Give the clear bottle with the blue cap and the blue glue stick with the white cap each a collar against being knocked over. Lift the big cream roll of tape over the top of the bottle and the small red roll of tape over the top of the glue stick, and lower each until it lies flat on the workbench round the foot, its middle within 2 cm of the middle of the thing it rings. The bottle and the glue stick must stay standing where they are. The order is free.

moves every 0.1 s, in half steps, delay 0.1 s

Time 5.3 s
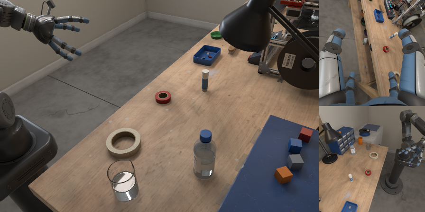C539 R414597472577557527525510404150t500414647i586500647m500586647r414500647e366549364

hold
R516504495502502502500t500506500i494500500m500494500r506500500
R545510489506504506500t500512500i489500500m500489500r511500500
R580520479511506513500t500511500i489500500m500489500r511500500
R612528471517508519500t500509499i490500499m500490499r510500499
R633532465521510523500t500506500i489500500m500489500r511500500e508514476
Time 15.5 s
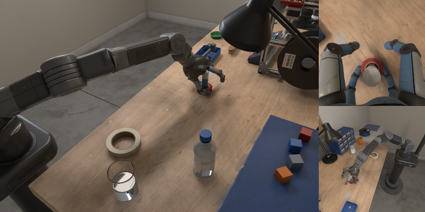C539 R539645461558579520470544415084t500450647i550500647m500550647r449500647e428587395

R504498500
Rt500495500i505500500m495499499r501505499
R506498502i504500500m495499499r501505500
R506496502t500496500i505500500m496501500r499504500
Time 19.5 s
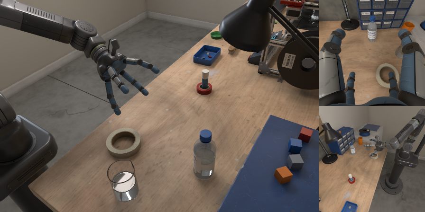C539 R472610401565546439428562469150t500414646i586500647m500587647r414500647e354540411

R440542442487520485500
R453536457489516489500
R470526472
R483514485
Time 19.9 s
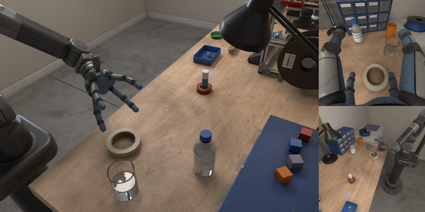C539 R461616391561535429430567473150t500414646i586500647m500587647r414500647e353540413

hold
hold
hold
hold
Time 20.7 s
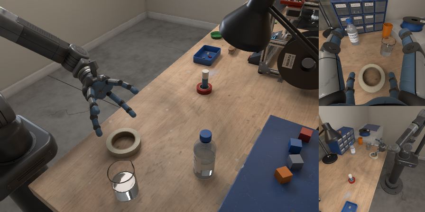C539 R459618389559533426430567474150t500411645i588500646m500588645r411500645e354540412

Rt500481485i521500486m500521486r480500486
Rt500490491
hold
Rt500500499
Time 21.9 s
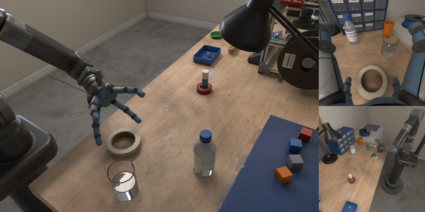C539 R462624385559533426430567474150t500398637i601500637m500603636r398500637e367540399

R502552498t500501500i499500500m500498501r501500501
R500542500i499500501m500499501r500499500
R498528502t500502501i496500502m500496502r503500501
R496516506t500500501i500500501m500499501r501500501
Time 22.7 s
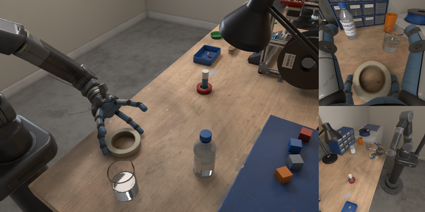C539 R463634385559533426430567474150t500404640i595500641m500595641r404500641e382545389

R496504506t500503503i495500503m500495503r504500503
R496504506t500504503i495500503m500494503r505500503
R496504506t500504503i495500503m500494503r506500503
R496504504t500505502i495500502m501500500r501500500
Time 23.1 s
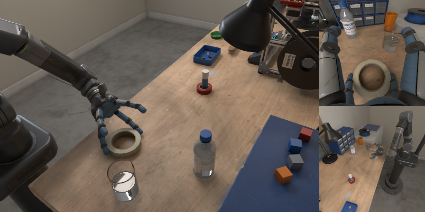C539 R462635386559533426430567474150t500407643i591500644m500591644r408500644e383545389

R498506504t500505502i495500501m500501499
R498506502i495500501r500501500
R498506502t500503501i496500500r500501500
R498506502t500503501m499501500r499501500
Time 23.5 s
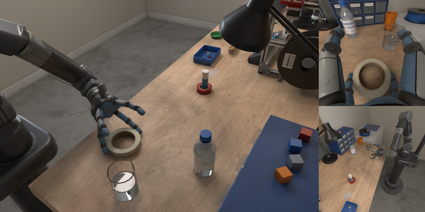C539 R461636387559533426430567474150t500413646i584500647m501590644r410499644e384546389

Rt500503500m500502499
hold
R500500500t500501500i499500500m500499500r503500501
Rt500503501i493500502m500493503r509500503
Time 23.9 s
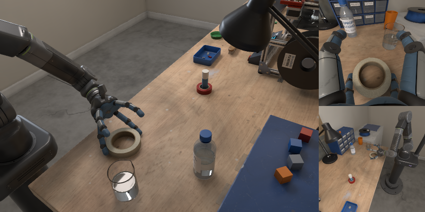C539 R461636387559533426430567474150t500417647i581500647m500591643r409500644e385546388

Rt500506503i488500503m500488505r513500505
Rt500506502
Rt500506501i490500501m499489504r511501504
hold
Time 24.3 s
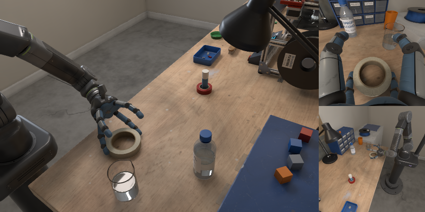C539 R461636387559533426430567474147t500422649i572500649m502586646r416498647e385546388

hold
Rt500493498i514500498m497498500r500503499
R502494500t500493498m496496500r501504499
R504476498m495495500r502504499
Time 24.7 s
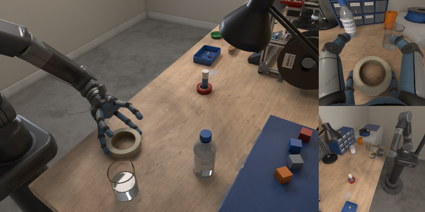C539 R461636387559533426430567474142t500426649i566500649m503584647r418497648e385546388

R508454497m496494501r504504500
R514424493500498500500i502500499m496494501r506504500
R521402489500496500500m496493502r507504501
R529388486498494500500r507504502e351468626
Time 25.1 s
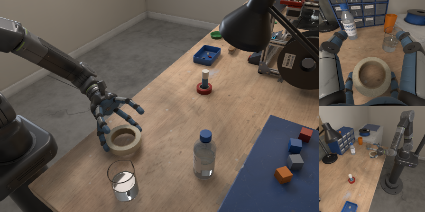C539 R462631386559533426430567474149t500419647i580500647m501584645r415499645e379544391

R537382484498492500500m495492503r508505503e359484635
R549378479498488500500m495491503e388498615
R562376474500486500500r509505503
R578382465500484498500m495490503r510505504
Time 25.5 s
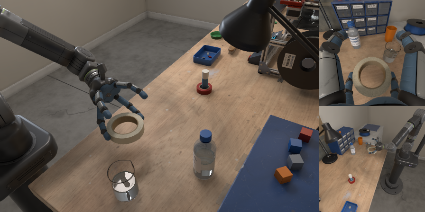C539 R467615384561533428431566471149t500419647i581500647m501584645r416499645e358540409

R593392458500482498500m494489503
R606408449500478500500r511506504
R616424444500476500500m494488504r512506504
R622442440500474500500
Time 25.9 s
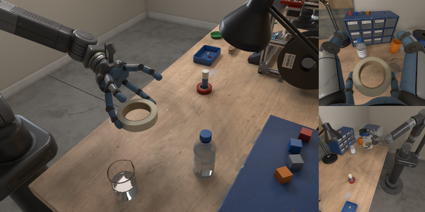C539 R480598379568533434434567466149t500419647i581500647m501584645r416499645e355540412

R628460438500474498500m493487504r513506504
R624474440500474498500m493486504r513507504
R620486442500476498500e581520389
R608494449500478498500m492486503r514508503e572526405
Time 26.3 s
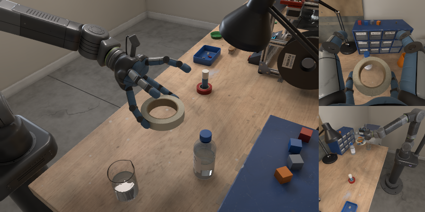C539 R497591371575533442438567458149t500419647i581500647m502584646r417498646e365540398

R595500454500480500500m492485503
R581502463500482500500m491485503r515508503
R564502470500486500500m491484504e545530433
R543500479m490484504r515509504e531524450
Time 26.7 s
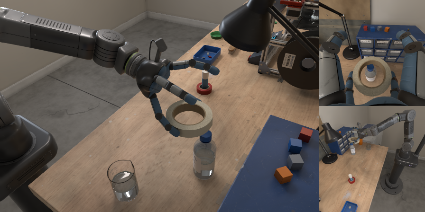C539 R513590364581533451443567452148t500419647i581500647m502583646r417498646e376544384

hold
Rm489483504r515510504
Rr516510504
Rr517511504
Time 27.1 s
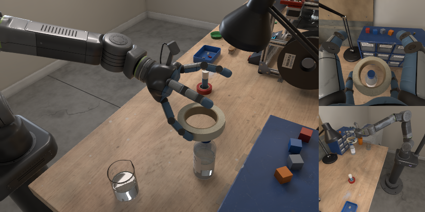C539 R520590360583533455446567449148t500419647i581500647m502583646r417498646e380547378

Rm488483504
Rm488482504
Rr518512504
Rm487481504
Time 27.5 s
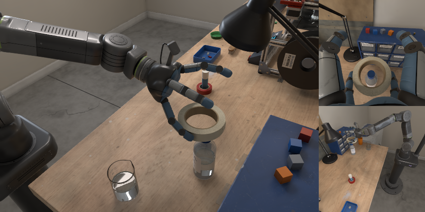C539 R520590360583533455446567449148t500419647i581500647m502583646r417498646e380547378

Rr519512504
Rm487481503
Rm486480503r520513504
R502502500
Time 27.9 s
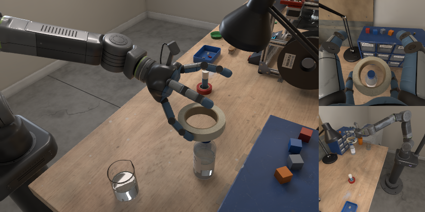C539 R520590360583533455446567449148t500419647i581500647m502583646r417498646e380547378

R508516501
R514534497m485480503r521514504
R516558497
R516580495m484479504
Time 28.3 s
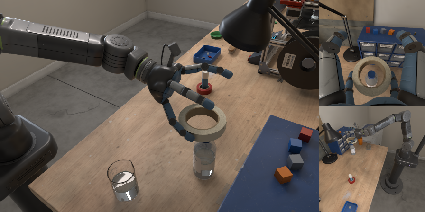C539 R521591360583533455446567449147t500419647i581500647m502582646r417498646e381548377

R512594499r522515504
R506604498
R502606500m484477504r523515504e538532468
R500608500e538534470
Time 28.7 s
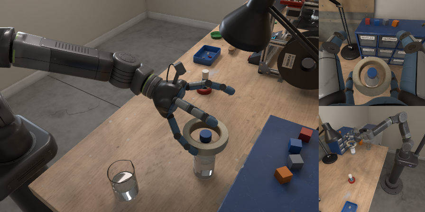C539 R523602360583533455446567449148t500419647i581500647m501583646r417499646e386552372

R500606502m484476503r524516503e540540465
R500606500e541552449
R500598500m483475503e538556446
R500590502e535552454
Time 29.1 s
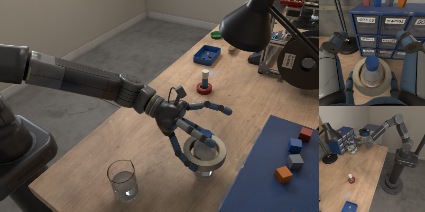C539 R523620360583533455446567449148t500419647i581500647m501583646r418499646e392557367

R500574500m483474504r524517504e528542470
R500560500
R500548500m482473504r525517504
R498538500r525518504
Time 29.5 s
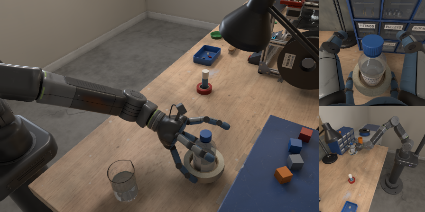C539 R523632360583533455446567449148t500419647i581500647m501583646r417499646e397565361

R498526500m482473504r526518504
Rm482472504
R500506500r527518504
hold
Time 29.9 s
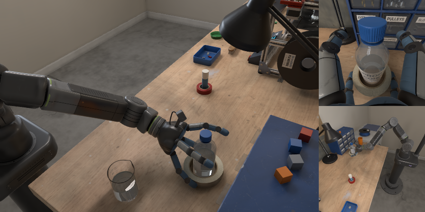C539 R523637360583533455446567449148t500419647i581500647m501583646r417499646e399567359

Rm481471503r527519504
Rr528519504
Rt500497500i503500500m480473504r525520505
R500500500
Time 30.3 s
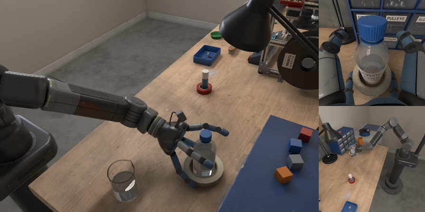C539 R523637360583533455446567449148t500419647i581500647m501583646r417499646e399567359

R500498500i502500500m480474505
R500496500t500497499i503500499m480477505r522520505
R500494500t500498500i501500500m479476505r522521505
R502494500t500495498i505500498m479481504r517521504
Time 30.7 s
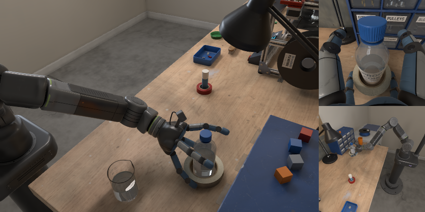C539 R523637360583533455446567449150t500415647i584500646m501584647r416499647e399567359

R504494498t500499500i501500500m480478505r521520505
Rt500494497i506500497m481485503r515519503
R504496498t500501500i500500501m482480504r521519504
R504496498t500495497i505500497m483487502r515518502
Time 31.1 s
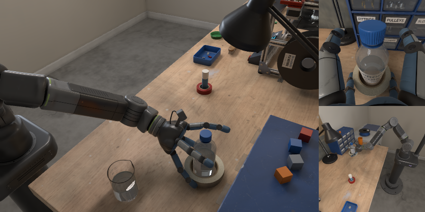C539 R523636360583533455446567449150t500412646i587500645m499586647r412501646e399567359

R506496498t500501500i499500500m483483503r519517503
R506496496t500495497i505500497m484490501r512516501
R506496496t500502502i499500501m485484504r518515504
R506496496t500496498i504500498m487490501r511513502
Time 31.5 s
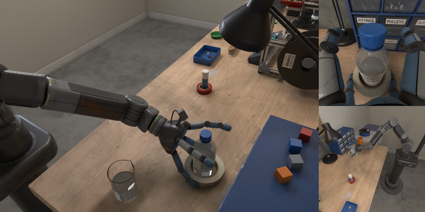C539 R524635359583533455446567449150t500409644i590500644m497588645r411503645e399567359

R506496496t500501500i500500501m487488502r514513503
R506496496t500494496i506500496m489495499r507512500
R506496496t500500499i500500499m489490502r511512502
R504496496t500495497i505500496m490496499r504510499
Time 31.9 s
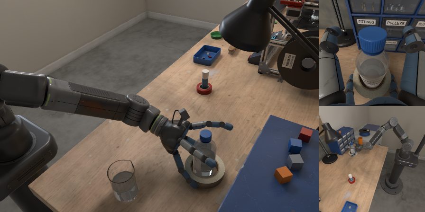C539 R525635359583533455446567449150t500408643i593500643m495591643r410505643e399567359

R504496498t500499500i501500499m493493502r507509501
R504496498t500494496i507500495m495500498r500507498
R504494498t500490492i511500493m497507495r493504495
R504496498t500487490i514500491m499514492r486501492
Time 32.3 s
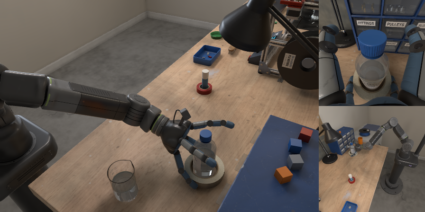C539 R526634358583533455446567449150t500403640i597500640m492594640r406509640e399567359

Rt500491492m501515491r485498491
Rm502512493r486497491
Rm502509494r488496492
Rm502507495r491497493
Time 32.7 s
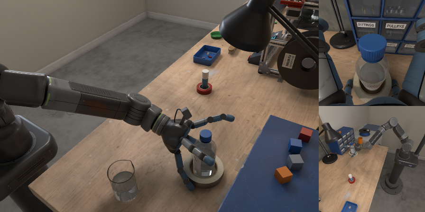C539 R526633358583533455446567449150t500391630i610500632m493608633r393509633e399567359

Rm502506496r492497494
R498502500m503505496r493497494
R492488503m503504497r493497495
R481468509m504502498r494497495
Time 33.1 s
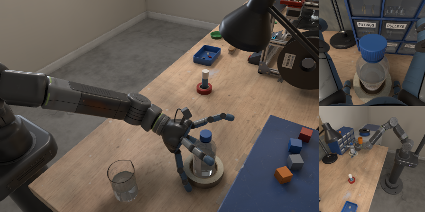C539 R526633358583533455446567449150t500390629i610500631m496612630r389505631e399567359

R462440522m504500499r496496497e456448527
R442422532m502498501r502497501e435428542
R419414545m500499501r503498502e414412558
R402414552e399408575
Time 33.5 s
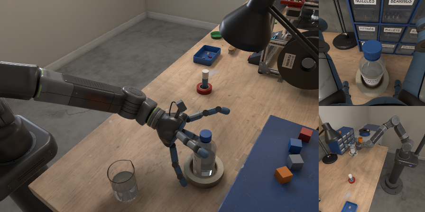C539 R522627360583533455446567449150t500390629i610500631m501610631r386500629e394562362

R396420555e392410589
R400430554e391418605
R411440548
R423450541
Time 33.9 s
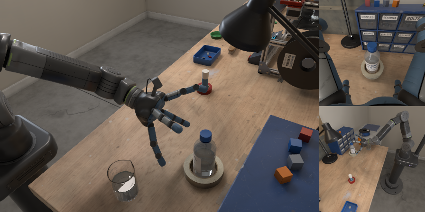C539 R507614368583533455446567449150t500390629i610500631m500611631r389500631e379548374

R446468529
hold
hold
R496498502500500500500
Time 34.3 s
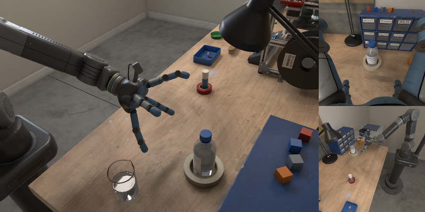C539 R498608373583533455446567449150t500390629i610500631m500611631r389500631e367541390

hold
hold
hold
hold
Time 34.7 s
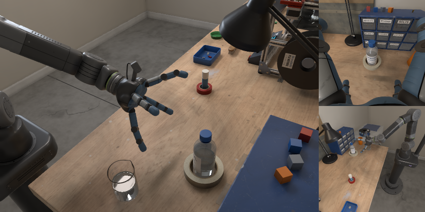C539 R497608374583533455446567449150t500390629i610500631m500611631r389500631e367541391

hold
hold
hold
hold
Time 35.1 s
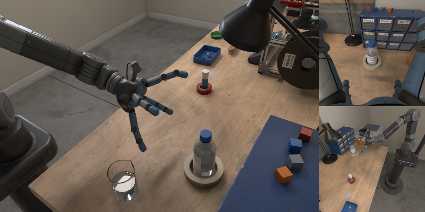C539 R497608374583533455446567449150t500390629i610500631m500611631r389500631e367541391

hold
hold
hold
hold
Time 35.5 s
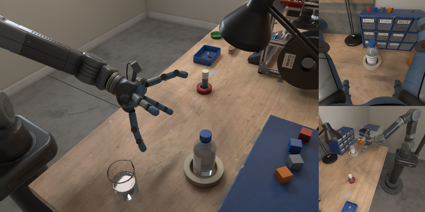C539 R497608374583533455446567449150t500390629i610500631m500611631r389500631e367541391

hold
hold
hold
hold
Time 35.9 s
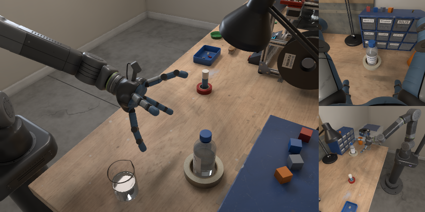C539 R497608374583533455446567449150t500390629i610500631m500611631r389500631e367541391

done
